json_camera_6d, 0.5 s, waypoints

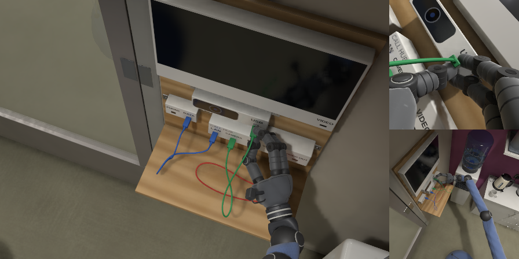R 157 18 1244, -22 -93 28, 60 -36 -72, 0, tips 0 -7 174, 15 14 178, -15 2 174. Base. Camera 1398, 1 -43 -90
{"arm": {"position": [0.157, 0.018, 1.244], "rotation": [-0.772, -0.009, -0.635, 0.596, -0.358, -0.719], "gripper": 0.000, "thumb": [0.000, -0.007, 0.174], "index": [0.015, 0.014, 0.178], "middle": [-0.015, 0.002, 0.174]}, "base": [0.000, 0.000, 0.000]}

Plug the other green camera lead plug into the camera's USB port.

{"arm": {"position": [0.155, 0.015, 1.246], "rotation": [-0.781, -0.068, -0.621, 0.604, -0.333, -0.724], "gripper": 0.000, "thumb": [0.000, 0.010, 0.165], "index": [0.015, -0.007, 0.169], "middle": [-0.015, -0.006, 0.170]}, "base": [0.000, 0.000, 0.001]}
